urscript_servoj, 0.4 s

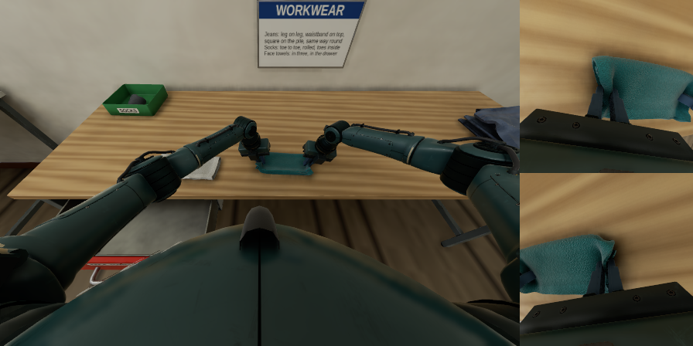R joints 70 35 -94 70 81 -52 40, 581 -201 841, 23 19 -95, -5 -98 -21, 8. L joints 59 2 -67 46 58 -65 31, 596 -5 840, 18 -25 -95, -15 -96 23, 13. Torso joints 464. Base. Head 0 52. Camera 103 0 1385, 62 0 -79, 0 -100 0
servoj([1.2145, 0.6180, -1.6374, 1.2132, 1.4067, -0.9091, 0.6980]) # right
rq_move(237) # right
servoj([1.0337, 0.0416, -1.1668, 0.8037, 1.0208, -1.1429, 0.5417]) # left
rq_move(225) # left
set_torso([0.464])
set_base([0.000, 0.000, 0.0000])
set_head([-0.0014, 0.9078])

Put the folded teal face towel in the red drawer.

servoj([1.2426, 0.6391, -1.6273, 1.2611, 1.4047, -0.9476, 0.7219]) # right
rq_move(244) # right
servoj([1.0501, 0.0652, -1.1589, 0.8702, 1.0187, -1.1917, 0.5761]) # left
rq_move(240) # left
set_base([0.000, 0.000, 0.0001])
